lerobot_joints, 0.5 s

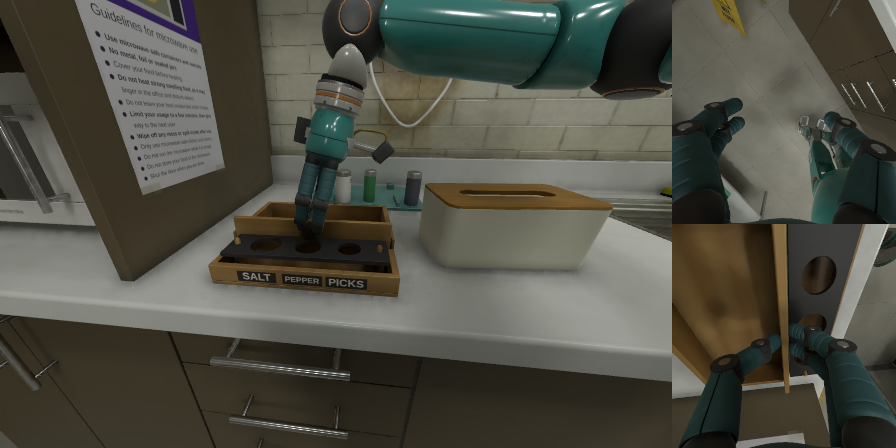R joints 65 64 -50 106 87 -82 -87, 467 -200 938, 8 23 -97, -77 64 8, 6, tips 0 -11 146, 12 11 147, -12 12 147. L joints 59 126 -34 135 -67 75 -42, 301 379 1113, 26 7 -96, 18 -98 -2, 90, tips 0 54 145, 12 -53 146, -12 -53 147. Torso joints 482. Base. Head -34 24. Camera 185 -52 1072, 76 -51 -41, -56 -83 0
{"right_j1.pos": 65.2, "right_j2.pos": 63.8, "right_j3.pos": -50.5, "right_j4.pos": 105.7, "right_j5.pos": 86.7, "right_j6.pos": -82.1, "right_j7.pos": -86.9, "right_grip.pos": 5, "right_thumb_x.pos": 0.0, "right_thumb_y.pos": -11.4, "right_thumb_z.pos": 145.5, "right_index_x.pos": 11.5, "right_index_y.pos": 11.4, "right_index_z.pos": 147.4, "right_middle_x.pos": -11.5, "right_middle_y.pos": 11.6, "right_middle_z.pos": 146.6, "left_j1.pos": 59.3, "left_j2.pos": 126.1, "left_j3.pos": -33.8, "left_j4.pos": 135.3, "left_j5.pos": -66.8, "left_j6.pos": 75.0, "left_j7.pos": -42.1, "left_grip.pos": 71, "left_thumb_x.pos": 0.0, "left_thumb_y.pos": 54.3, "left_thumb_z.pos": 145.3, "left_index_x.pos": 11.5, "left_index_y.pos": -52.9, "left_index_z.pos": 146.2, "left_middle_x.pos": -11.5, "left_middle_y.pos": -53.0, "left_middle_z.pos": 146.5, "t1.pos": 482.5, "forward.pos": 0.0, "left.pos": 0.0, "turn_left.pos": 0.0, "pan.pos": -34.0, "tilt.pos": 24.0}

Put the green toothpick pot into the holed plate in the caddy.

{"right_j1.pos": 70.4, "right_j2.pos": 66.8, "right_j3.pos": -48.8, "right_j4.pos": 105.1, "right_j5.pos": 91.7, "right_j6.pos": -86.0, "right_j7.pos": -85.6, "right_grip.pos": 40, "right_thumb_x.pos": 0.0, "right_thumb_y.pos": -35.4, "right_thumb_z.pos": 145.5, "right_index_x.pos": 11.5, "right_index_y.pos": 34.2, "right_index_z.pos": 146.3, "right_middle_x.pos": -11.5, "right_middle_y.pos": 33.9, "right_middle_z.pos": 146.5, "left_j1.pos": 59.2, "left_j2.pos": 125.9, "left_j3.pos": -33.7, "left_j4.pos": 135.3, "left_j5.pos": -66.9, "left_j6.pos": 75.1, "left_j7.pos": -42.0, "left_grip.pos": 71, "left_thumb_x.pos": 0.0, "left_thumb_y.pos": 54.8, "left_thumb_z.pos": 145.4, "left_index_x.pos": 11.5, "left_index_y.pos": -53.1, "left_index_z.pos": 146.2, "left_middle_x.pos": -11.5, "left_middle_y.pos": -53.1, "left_middle_z.pos": 146.2, "t1.pos": 482.8, "forward.pos": 0.0, "left.pos": 0.0, "turn_left.pos": 0.0, "pan.pos": -34.0, "tilt.pos": 24.0}
